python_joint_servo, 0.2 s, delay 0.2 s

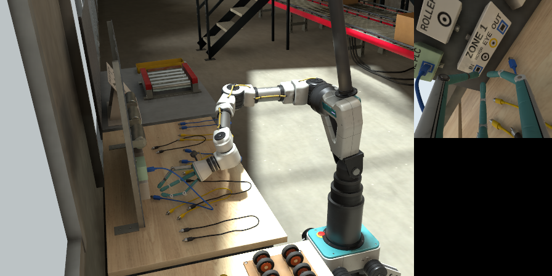R joints 105 9 -100 82 -156 71 93, 850 89 84, 94 -1 -34, -34 0 -94, 23, tips 0 -18 199, 15 9 199, -16 9 199. Torso joints 209. Base. Camera 963 1562 986, -18 -88 -43, -97 23 -7
arm.servo_j([1.837, 0.156, -1.754, 1.439, -2.731, 1.241, 1.621])
arm.gripper.move(0.023)
arm.move_thumb(0.000, -0.018, 0.199)
arm.move_index(0.015, 0.009, 0.199)
arm.move_middle(-0.016, 0.009, 0.199)
torso.move(0.209)
base.move(0.000, 0.000, 0.000)

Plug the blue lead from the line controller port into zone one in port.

arm.servo_j([1.844, 0.149, -1.700, 1.396, -2.590, 1.298, 1.576])
arm.gripper.move(0.032)
arm.move_thumb(0.000, -0.023, 0.199)
arm.move_index(0.019, 0.011, 0.199)
arm.move_middle(-0.020, 0.011, 0.199)
